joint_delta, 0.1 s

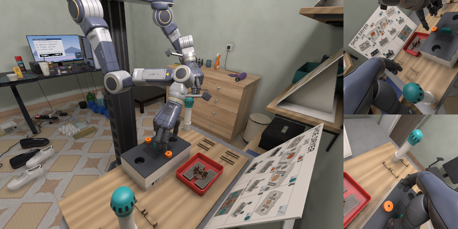R joints -10 33 -11 66 -31 -101 91, 542 -189 156, -1 0 -100, 23 -97 0, 70, tips 14 5 125, 24 90 126, 6 90 125, -10 40 66, -21 39 59. L joints 60 36 -94 120 23 -78 25, 410 90 240, 0 0 -100, -91 42 0, 88, tips 15 4 125, 24 -98 126, 7 -98 125, -10 -40 66, -21 -39 59. Torso joints 763. Base. Camera 864 -536 529, -59 65 -48, 73 69 4

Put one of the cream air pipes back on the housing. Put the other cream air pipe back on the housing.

R510487491531501512455501t500499500i500500500m500500500r500500500l500500500 Lt500500500i500500500m500500500r500500500l501500499 B500500500
